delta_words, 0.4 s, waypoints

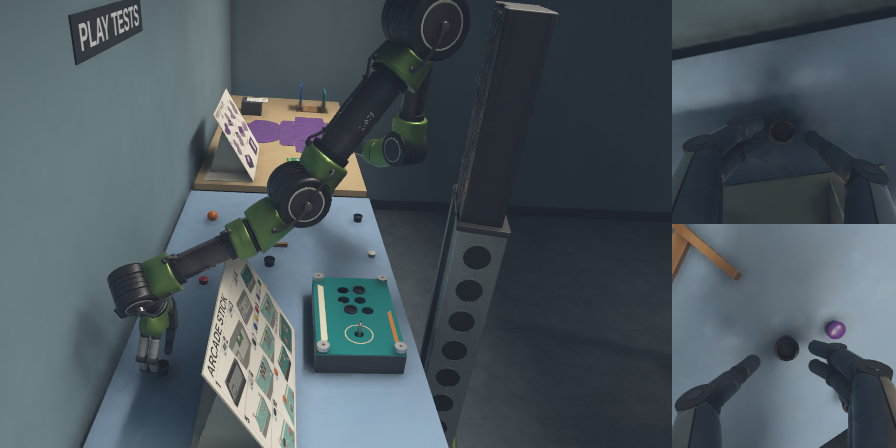R 0 765 1613, -1 100 0, 64 0 77, 52, tips 0 -35 145, 12 35 146, -12 34 147. L -305 782 834, 0 100 0, 18 0 98, 43, tips 0 31 145, 12 -30 147, -12 -30 147. Base. Camera 820, 4 46 89, 100 -8 0

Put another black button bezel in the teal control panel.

R open 1t500500500i500500500m500500500 L down 10 near 1 ccw 1 close 15t500492500i500510500m500508500 B500500500
